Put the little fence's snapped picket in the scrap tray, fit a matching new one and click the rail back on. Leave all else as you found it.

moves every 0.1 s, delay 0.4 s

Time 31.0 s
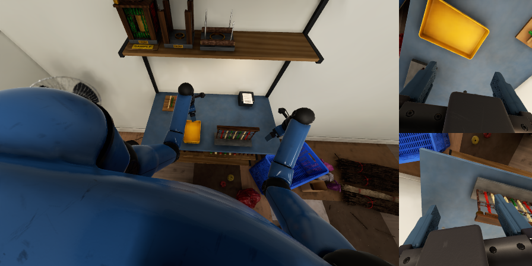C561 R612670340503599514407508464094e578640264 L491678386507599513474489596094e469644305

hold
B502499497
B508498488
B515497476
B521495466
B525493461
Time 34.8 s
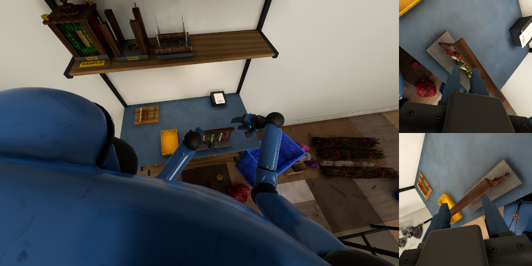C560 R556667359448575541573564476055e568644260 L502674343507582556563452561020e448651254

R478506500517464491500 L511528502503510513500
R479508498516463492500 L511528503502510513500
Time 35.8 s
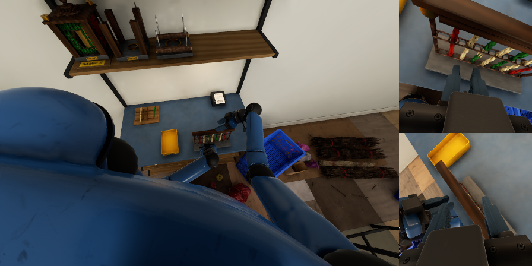C561 R530674359432573504524518596055e563635276 L515704343492573568597490521020e451652261

R499500499
hold
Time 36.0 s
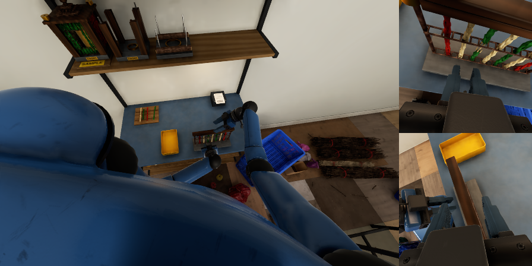C561 R526676358430572494498506600055e562631281 L517709343490571569598497517020e454652263

hold
hold
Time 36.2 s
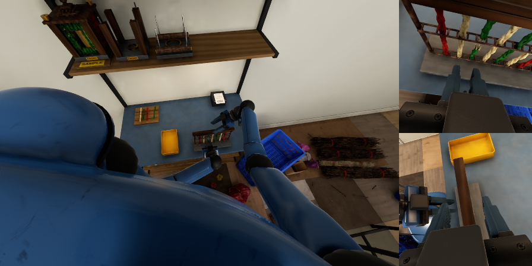C561 R524676358430571489486501599055e561628284 L518711343490570570599500515020e455653264

hold
R499500500
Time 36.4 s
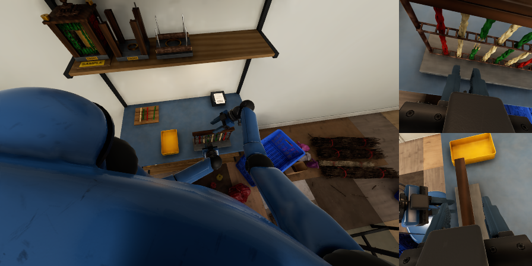C561 R524676358430570489485500599055e561628285 L518711343490570570599500515020e455653264

hold
hold
hold
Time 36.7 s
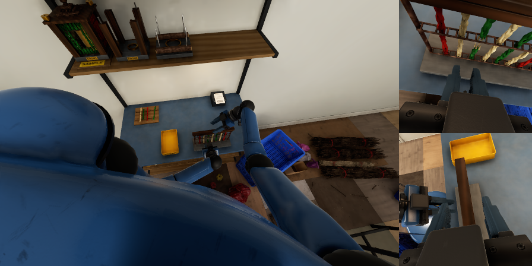C560 R524676358430570490485500599055e561628285 L518711343490570570599500515020e455653265

R500506499 L499508505
R500514499 L498516511
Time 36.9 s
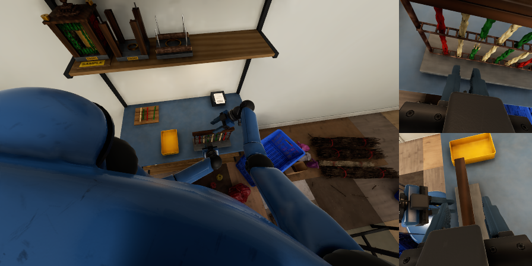C561 R524676358430570490485500599055e561628285 L518711343490570570599500515020e455653264

R501517500 L498520514
R501517500 L499520514
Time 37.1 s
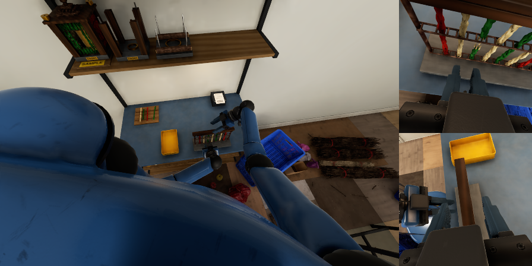C561 R524676358430570490485500599055e561628285 L518711343490570570599500515020e455653264

R501516499 L500518509
R501514499 L500515504
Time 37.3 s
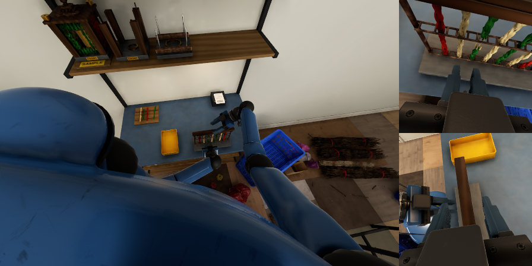C560 R524678358430570490485500599055e561628285 L517713345490570570599500515020e456653265

R501508499 L499513501
L499511500
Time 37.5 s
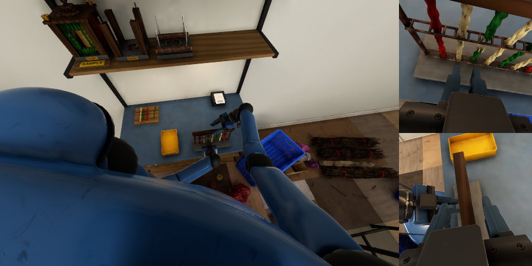C560 R524682358430570490485500599055e561628285 L517718348490570570599500515020e458653266

L499513500
R500501503500500499460
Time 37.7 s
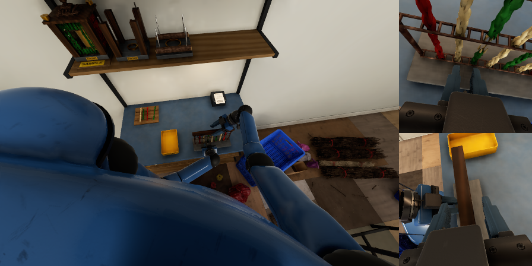C561 R524686357430570489485500599055e561627285 L517722350490570570599500515020e460653267

R501501504500500499460 L497513501497500500500
R500501503499500500460
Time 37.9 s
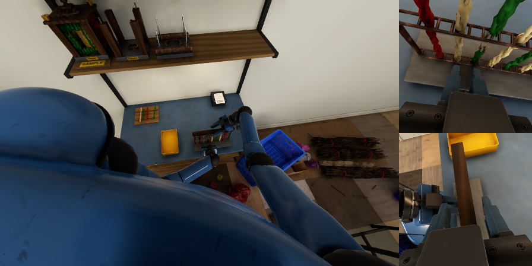C560 R525687358430570490485500599055e562627287 L517723351490570571599500515020e461653269

R500501502
R500500502500500500460
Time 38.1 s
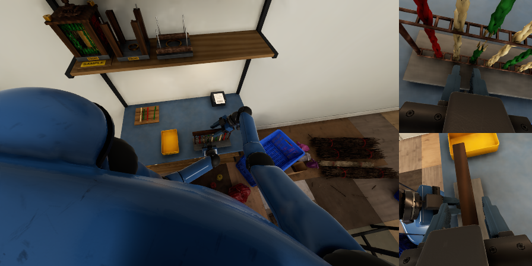C560 R525687358430571490485500599055e562627288 L518723352490569572599500514020e462653270

R500500502500500500472
hold
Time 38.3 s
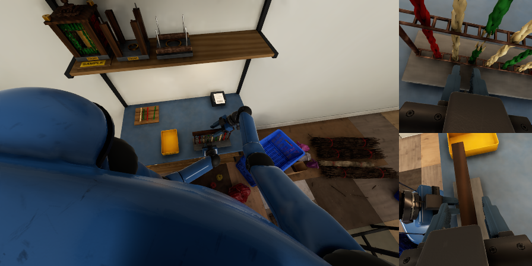C560 R525687358430571490485500599050e561627287 L518723351490569572599500514020e462653269

hold
hold
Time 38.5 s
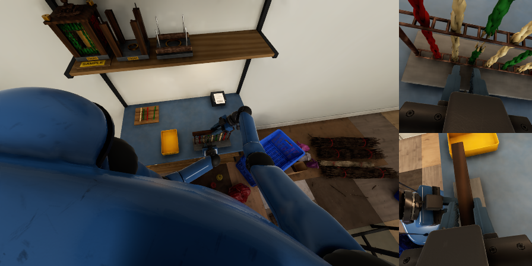C560 R525687358430571490486500599025e562627287 L518723351490569572599500514020e462653269

hold
hold
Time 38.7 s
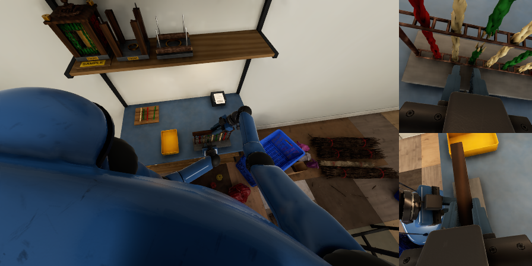C560 R525687358430571490485500599025e562627287 L518723351490569572599500514020e462653269

hold
R501495500
R501490500
R500482502
R502482501500501500500
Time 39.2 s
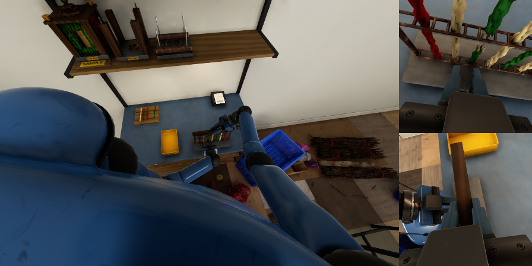C560 R525687358430571490485500599025e562626287 L518723351490569572599500514020e462653269

R515483507500505500500
R530486513499509499500 L496511499
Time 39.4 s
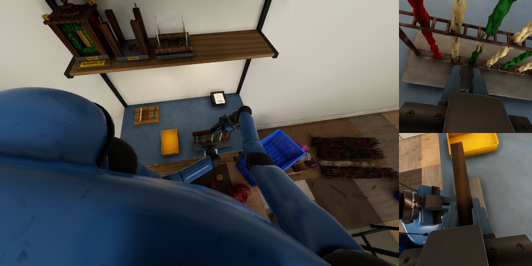C560 R525687358430571490485500599025e562627286 L518722351490569572599500514020e462653269

R543492518499512499500 L497500499
R550499520500515500500 L498487498
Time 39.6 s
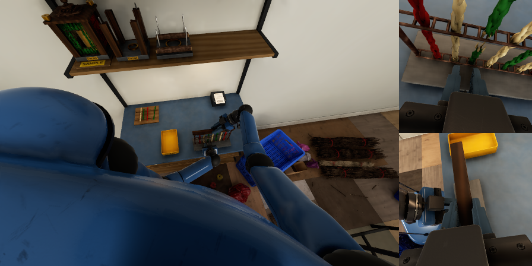C560 R525683358430571490485500599025e561628286 L518723351490569572599500514020e462653269

R552501520501516501500 L503467498
R550500517501515500500 L506453494
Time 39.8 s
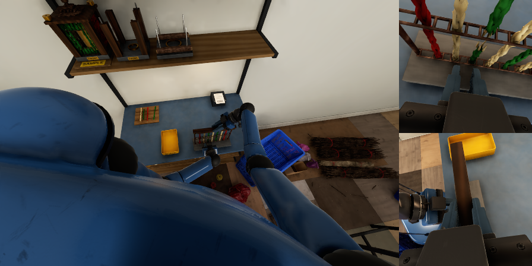C560 R528679359430571493489499599025e563629285 L518723352490569572599500514020e462653270

R540499512500512500500 L507449492
R527499508500509500500 L507453492
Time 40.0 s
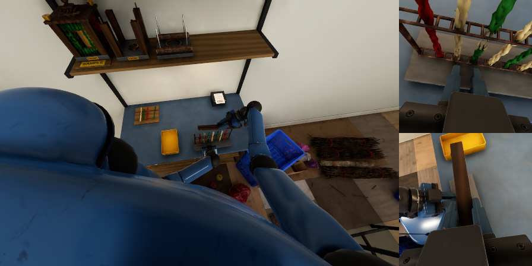C560 R537677362430572498498500600025e567629284 L517722350489570571599500514020e461653268

R514500505500505500500 L506463495
L504475498
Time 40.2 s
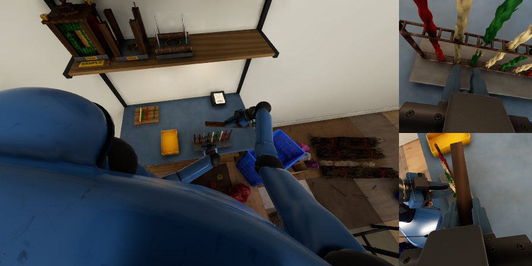C561 R548677365430571507510500599025e571628283 L517716349490571570599500514020e459653265

L502488499
R499500500 L501496500
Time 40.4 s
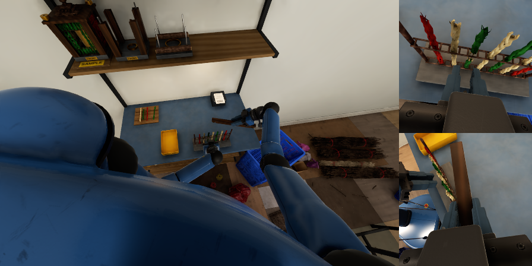C561 R557677369431571514520500598025e576626285 L519704348490571570599500514020e457653265

hold
hold
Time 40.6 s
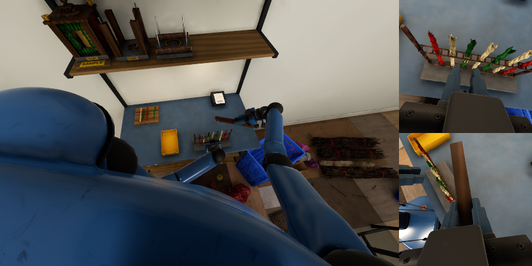C560 R561677371431571517524500597025e577625285 L521696347490571570599500514020e457653266

hold
hold
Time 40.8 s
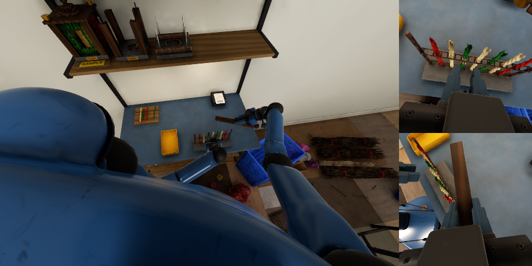C561 R561677370431571517524500597025e578625285 L521693346490571570599500515020e458653266

L499502506
L498504513
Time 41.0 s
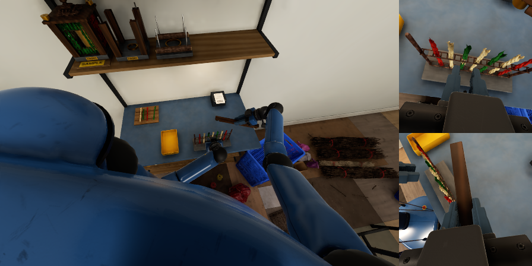C561 R561677370431571517524500597025e578625285 L521693346490571570599500515020e458653266

L497504516
L497504516
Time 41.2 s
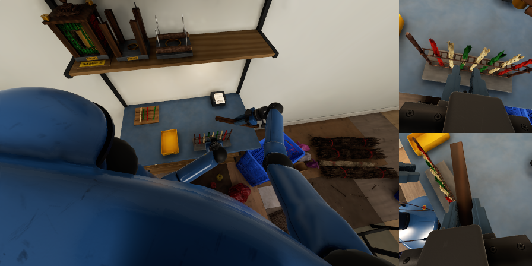C560 R561677370431571517524500597025e577625285 L521693347490571570599500515020e458653266

L498503515
L498503513
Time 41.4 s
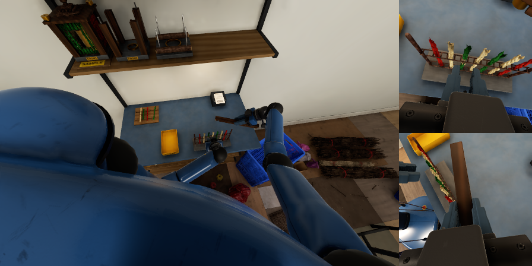C560 R561677370431571517524500597025e578625285 L521693348490571570599500515020e458653266

L498501507
L500500502
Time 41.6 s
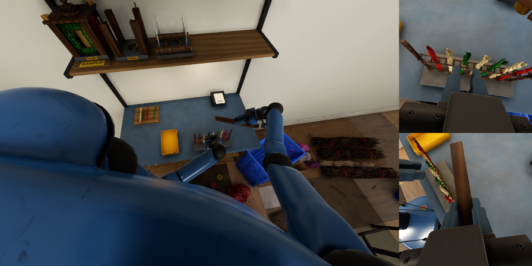C561 R561677370431571517524500597025e577625285 L521694351490571570599500515020e459653267

hold
hold
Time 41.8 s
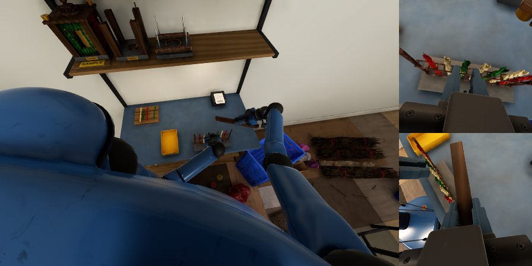C561 R561677370431571517524500597025e577625285 L520695355490571570599500515020e461653268

L500500499500500500480
hold
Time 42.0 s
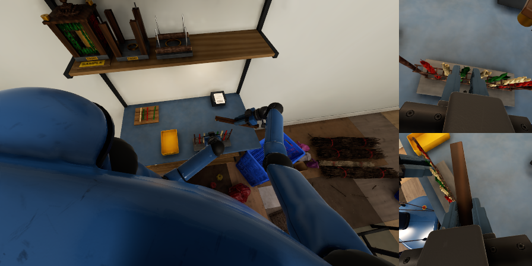C561 R561677370431571517524500597025e577625285 L520695356490571570599500515020e461653268

hold
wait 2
L501499500
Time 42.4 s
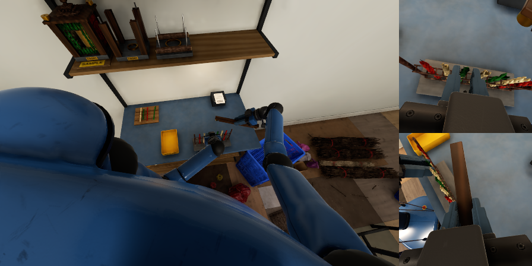C560 R561677370431571517524500597025e577625285 L520695356490571570599500515020e462653268

hold
hold
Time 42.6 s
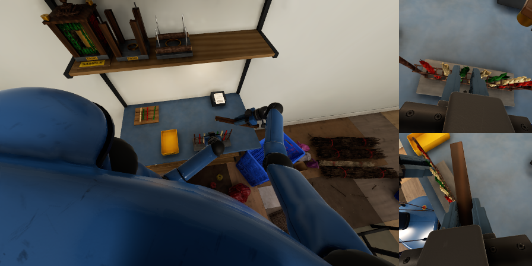C561 R561677370431571517524500597025e577625285 L520695356490571570599500515014e461653268

L501490500
L501479500
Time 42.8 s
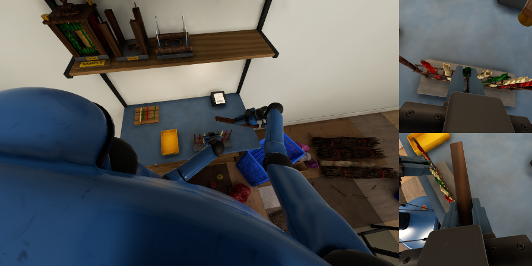C561 R561677370431571517524500597025e578625285 L520695356489571570599500515011e462653268

L501470500
L501464500
L501462500
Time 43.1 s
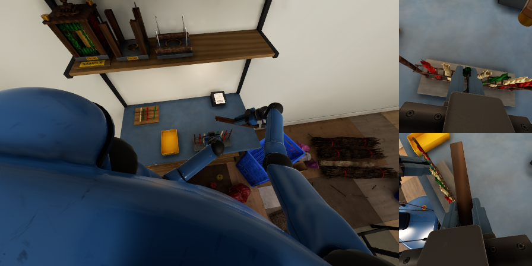C561 R561677370431571517524500597025e578625285 L520695356489571570599501515011e462653268

L500462500
L500461500
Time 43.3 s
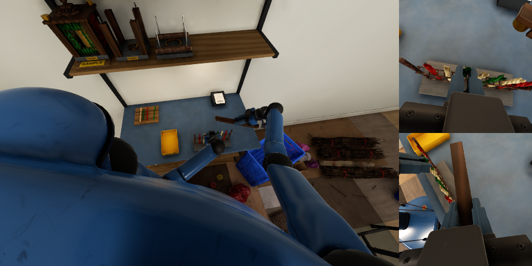C561 R561677370431571517524500597025e578625285 L520691356489571570599501515011e462653268

L499464501501499498500
L490475507503492491500
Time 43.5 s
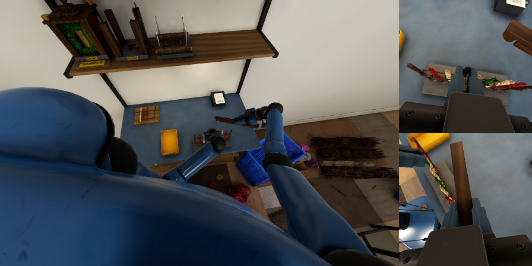C561 R561677370431571517524500597025e578625285 L520683356489571570599501515011e462653269

L480488513505484482500
L474505517506479475500
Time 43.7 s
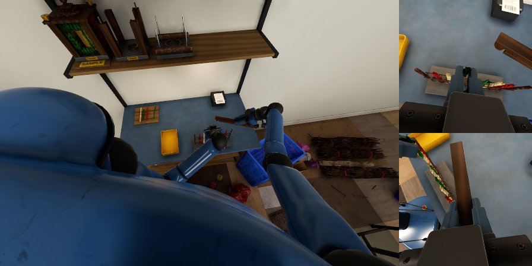C560 R561677370431571517524500597025e578625285 L520675356489571570599501515011e464653270

L471519520507477472500
L469525521506477470500
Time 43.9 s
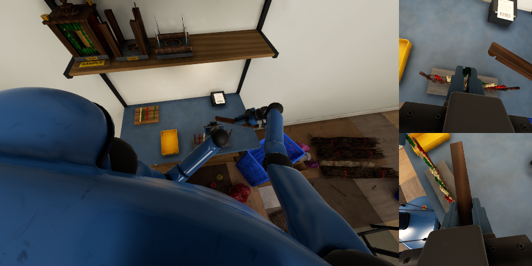C561 R561677370431571517524500597025e577625285 L520667357490571570599499515011e465652271

L469525520506477469500
L470525517505476470500
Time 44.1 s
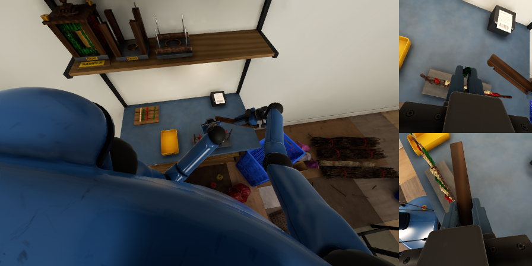C560 R561677370431571517524500597025e577625285 L515664360491570571595485526011e463653270

L470525514504476470500
L470525509504477469500
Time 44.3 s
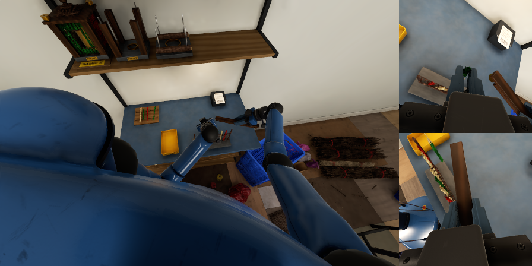C561 R561677370431571517524500597025e578625285 L509668364493568573584464541011e460653267

L469525505503477469500
L468525500501476469500
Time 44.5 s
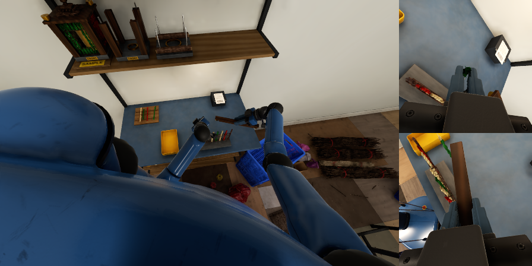C561 R561677370431571517524500597025e578625285 L503673369496566575565444552011e457653263

L468524495500476469500
L469524489499476470500
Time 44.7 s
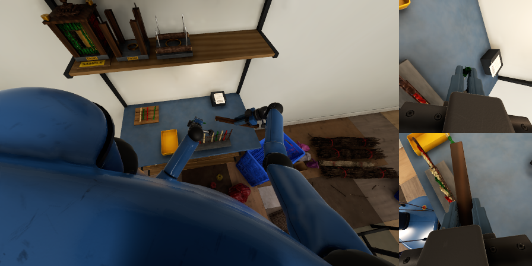C561 R561677370431571517524500597025e578625285 L496679372497565576540431560011e456652260

L469523485498476471500
L468523480497475471500
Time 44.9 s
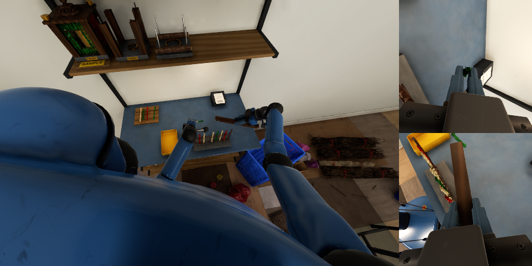C561 R561677370431571517524500597025e577625285 L489684373499563577511423563011e454652256

L467523476496474471500
L468522474496475472500
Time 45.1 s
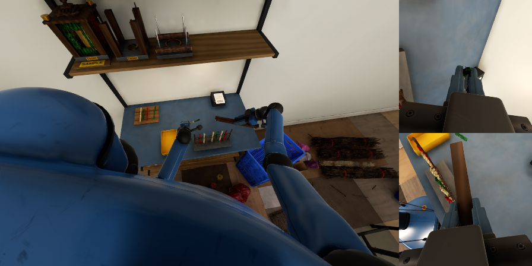C561 R561677370431571517524500597025e578625285 L482690373500564577480424562011e454651252

L478515481497483482500
L492506493499493493500
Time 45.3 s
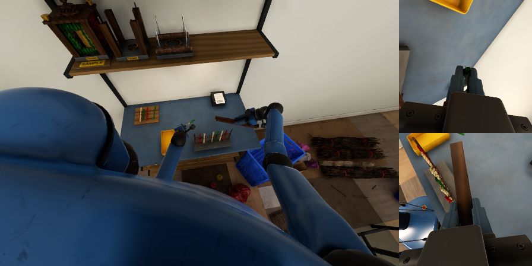C561 R561677370431571517524500597025e578625285 L475695370501565576453433557011e455651248

L499501499
hold
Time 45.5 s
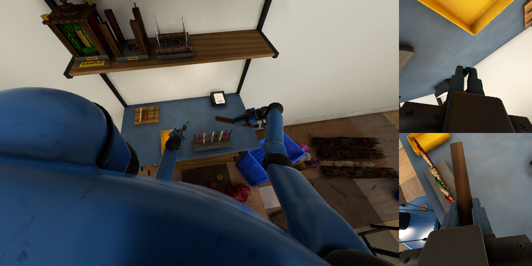C561 R561677370431571517524500597025e577625285 L468700364501567574429448547011e456649242

hold
L503499511498500498500
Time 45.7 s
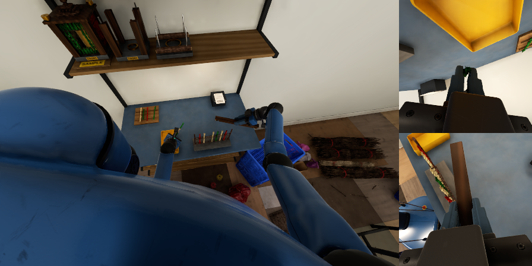C560 R561677370431571517524500597025e578625285 L462704360501568573415462537011e459648239

L505498522497499494500
L500499523495497489500
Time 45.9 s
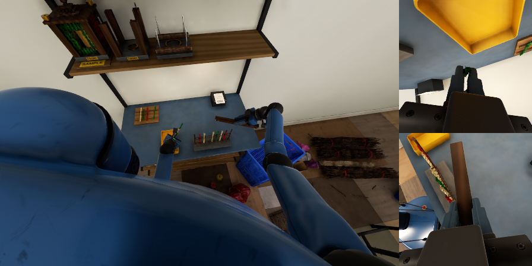C560 R561677370431571517524500597025e578625285 L462705360501568573414463536011e459648239

L494500518493496485500
L488500512492496483500
